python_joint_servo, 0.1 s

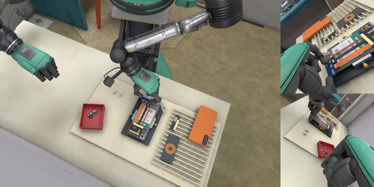R joints 88 64 -57 95 119 -74 -44, 536 -207 129, 5 19 -98, 27 94 20, 0, tips 21 44 80, 18 47 124, 6 44 74, -10 40 67, -23 39 60. L joints 130 18 -119 101 86 -101 149, 526 115 30, 11 8 -99, -28 -95 -10, 17, tips 17 -24 107, 17 -68 108, 7 -44 71, -10 -40 64, -21 -39 57. Torso joints 165. Base. Camera 836 132 720, -43 -6 -90, -18 98 2
right.servo_j([1.540, 1.109, -0.997, 1.662, 2.069, -1.295, -0.767])
right.gripper.move(0.000)
right.move_thumb(0.021, 0.044, 0.080)
right.move_index(0.018, 0.047, 0.124)
right.move_middle(0.006, 0.044, 0.074)
right.move_ring(-0.010, 0.040, 0.067)
right.move_little(-0.023, 0.039, 0.060)
left.servo_j([2.264, 0.316, -2.081, 1.762, 1.496, -1.766, 2.606])
left.gripper.move(0.017)
left.move_thumb(0.017, -0.024, 0.107)
left.move_index(0.017, -0.068, 0.108)
left.move_middle(0.007, -0.044, 0.071)
left.move_ring(-0.010, -0.040, 0.064)
left.move_little(-0.021, -0.039, 0.057)
torso.move(0.165)
base.move(0.000, 0.000, 0.000)

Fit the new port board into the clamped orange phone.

right.move_thumb(0.021, 0.044, 0.081)
right.move_index(0.017, 0.048, 0.125)
right.move_little(-0.022, 0.039, 0.060)
left.servo_j([2.258, 0.303, -2.079, 1.737, 1.513, -1.783, 2.599])
left.gripper.move(0.013)
left.move_thumb(0.017, -0.027, 0.106)
left.move_index(0.018, -0.064, 0.106)
left.move_middle(0.007, -0.044, 0.072)
left.move_ring(-0.010, -0.040, 0.063)
left.move_little(-0.021, -0.039, 0.056)
